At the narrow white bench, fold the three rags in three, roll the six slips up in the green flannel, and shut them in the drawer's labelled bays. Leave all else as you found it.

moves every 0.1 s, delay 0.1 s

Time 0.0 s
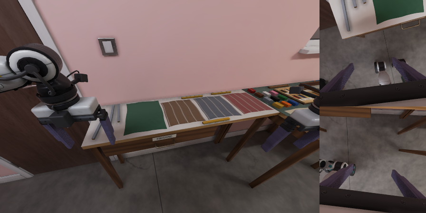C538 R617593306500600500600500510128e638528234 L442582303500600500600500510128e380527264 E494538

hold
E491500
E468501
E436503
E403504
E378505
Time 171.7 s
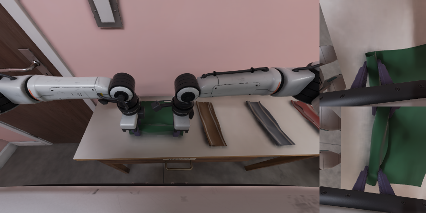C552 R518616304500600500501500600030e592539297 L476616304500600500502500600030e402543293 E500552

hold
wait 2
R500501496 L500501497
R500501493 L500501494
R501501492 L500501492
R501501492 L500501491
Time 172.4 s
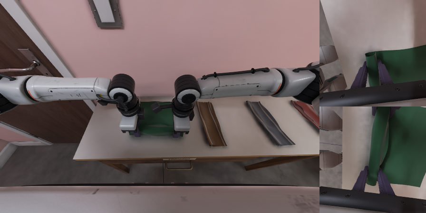C552 R518616301500600500501500600030e593539297 L476616302500600500502500600030e401543293 E500552

R500501492 L500500492
R500501492 L500500493
L500501495
hold
hold
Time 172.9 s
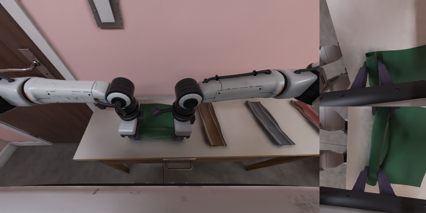C552 R519616299500600500501500600030e593539297 L476616299500600500502500600030e401543293 E500552

hold
R500501500500500500532 L500500500500500500532
hold
hold
hold
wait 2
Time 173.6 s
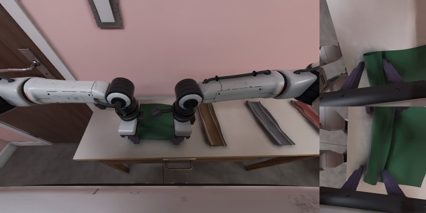C552 R519616298500600500501500600062e593539297 L476616299500600500501500600062e401543293 E500552

hold
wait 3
R500488500 L500489500
R500477500 L500478500
R500474500 L500474500
R500476499e501484500 L500476500e501493501
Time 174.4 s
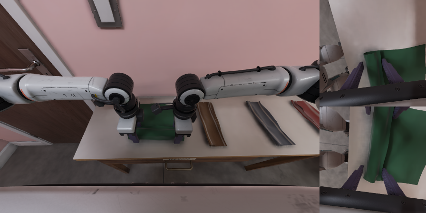C552 R519611299500600500501500600062e593536297 L476611299500600500501500600062e401541293 E500552

R500485499 L500485500e501491501
R500495500
hold
L500500500
hold
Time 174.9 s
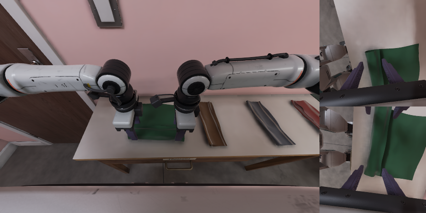C552 R519604299500600500501500600062e593532297 L476604299500600500502500600062e401537293 E500552

hold
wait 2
R500499517500500500497 L500499517500500500497
R501498534 L501498535
R501497540 L501497541
R501497540 L501497540
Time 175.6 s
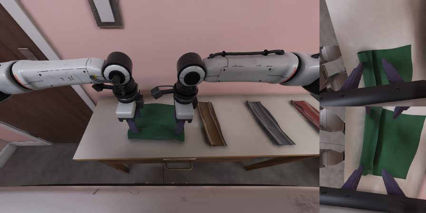C552 R519604308500600499501501600061e593532297 L476604309500600499501501600062e402537294 E500552

R501497540501500500497 L501497540501500500497
R501498539e490496504 L500499539
R500505533501500500497 L500506533501500500497
R500513527 L500513527
R500517524501500500497 L501516524501500500497
